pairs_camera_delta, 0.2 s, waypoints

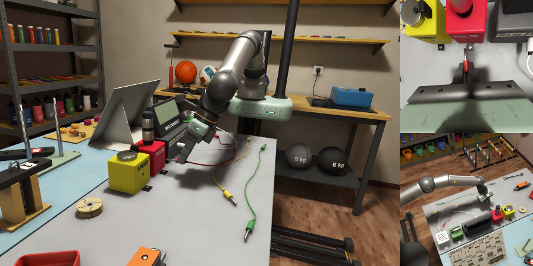R -48 71 699, -48 85 20, 17 -14 98, 12. Base. Camera 347, 5 -95 -32

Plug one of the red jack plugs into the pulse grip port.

position x=-8 y=+6 z=+4 rotation rx=-0.7 ry=+6.3 rz=+1.7 grip=-12 | base forward=+0 left=+0 turn_left=+0.0
